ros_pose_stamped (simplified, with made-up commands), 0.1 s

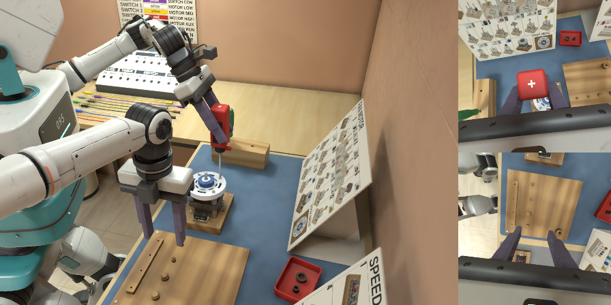R 390 -235 178, 0 0 -100, 94 -35 0, 60. L 533 22 260, 47 -18 -86, -36 -93 0, 42. Camera 482 -753 716, 7 83 -55, 100 -8 0
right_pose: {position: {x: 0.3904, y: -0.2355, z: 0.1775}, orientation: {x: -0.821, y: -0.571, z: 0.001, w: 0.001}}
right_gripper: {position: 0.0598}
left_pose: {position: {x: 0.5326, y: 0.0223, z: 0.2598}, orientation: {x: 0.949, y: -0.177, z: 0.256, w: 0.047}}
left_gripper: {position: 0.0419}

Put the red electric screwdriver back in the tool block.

right_pose: {position: {x: 0.3902, y: -0.2353, z: 0.1782}, orientation: {x: -0.821, y: -0.571, z: 0.000, w: 0.001}}
left_pose: {position: {x: 0.5312, y: 0.0223, z: 0.2789}, orientation: {x: 0.952, y: -0.166, z: 0.252, w: 0.045}}
left_gripper: {position: 0.0318}
